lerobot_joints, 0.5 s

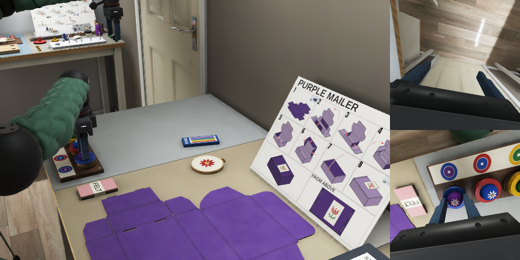R joints 91 70 -98 140 -95 85 -109, 500 -280 57, 0 0 -100, 0 100 0, 39. L joints 99 58 -88 94 95 -99 37, 810 415 233, 0 0 -100, 0 100 0, 110. Torso joints 546. Base. Camera 321 -1417 647, 39 81 -43, 90 -44 -1
{"right_j1.pos": 91.1, "right_j2.pos": 69.7, "right_j3.pos": -98.1, "right_j4.pos": 140.2, "right_j5.pos": -95.5, "right_j6.pos": 85.1, "right_j7.pos": -109.5, "right_grip.pos": 36, "left_j1.pos": 99.0, "left_j2.pos": 57.9, "left_j3.pos": -88.3, "left_j4.pos": 94.3, "left_j5.pos": 95.3, "left_j6.pos": -98.6, "left_j7.pos": 36.8, "left_grip.pos": 100, "t1.pos": 545.9, "forward.pos": 0.0, "left.pos": 0.0, "turn_left.pos": 0.0}

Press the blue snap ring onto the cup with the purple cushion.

{"right_j1.pos": 90.2, "right_j2.pos": 69.7, "right_j3.pos": -98.5, "right_j4.pos": 140.0, "right_j5.pos": -96.7, "right_j6.pos": 84.5, "right_j7.pos": -109.5, "right_grip.pos": 36, "left_j1.pos": 99.0, "left_j2.pos": 57.9, "left_j3.pos": -88.4, "left_j4.pos": 94.3, "left_j5.pos": 95.3, "left_j6.pos": -98.6, "left_j7.pos": 36.8, "left_grip.pos": 100, "t1.pos": 545.8, "forward.pos": 0.0, "left.pos": 0.0, "turn_left.pos": 0.0}
